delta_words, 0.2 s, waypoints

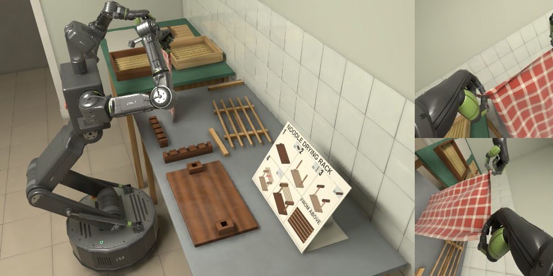R -194 749 1726, 50 85 17, -11 -14 98, 0, tips 17 35 106, 20 49 107, 7 45 63, -10 43 56, -22 42 51. L -302 735 1974, 56 83 -5, -82 54 -19, 0, tips 17 -37 106, 19 -51 108, 6 -45 63, -10 -43 56, -22 -42 51. Base. Camera 1166, -2 59 81, 100 3 0

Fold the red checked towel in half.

R left 26 up 19 near 7 tipright 1t501508496i502492495m500500500r500500500l500500500 L left 42 up 17 near 15 tipright 1t501491496i502508495m500500501r500500500l501501500
